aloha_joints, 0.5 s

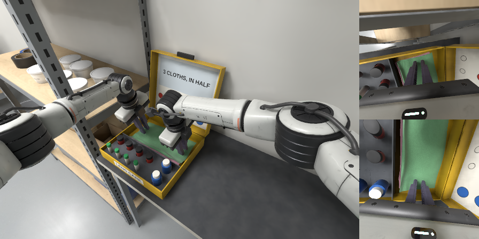R joints 83 -7 -106 49 -99 74 2, 580 14 27, 20 -13 -97, 83 -51 24, 14. L joints 74 14 -77 34 77 -68 -103, 685 184 27, 21 -13 -97, 83 -51 25, 14. Torso joints 376. Base. Head 3 41. Camera 153 4 553, 75 4 -66, 5 -100 0
[1.297, 0.247, -1.347, 0.599, 1.348, -1.194, -1.793, 0.11, 1.451, -0.126, -1.853, 0.857, -1.736, 1.293, 0.035, 0.11, 0.376, 0.000, 0.000, 0.000, 0.051, 0.720]

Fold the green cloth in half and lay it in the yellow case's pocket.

[1.287, 0.267, -1.350, 0.634, 1.344, -1.196, -1.777, 0.11, 1.449, -0.128, -1.858, 0.879, -1.741, 1.295, 0.060, 0.11, 0.375, 0.000, 0.000, 0.000, 0.050, 0.720]
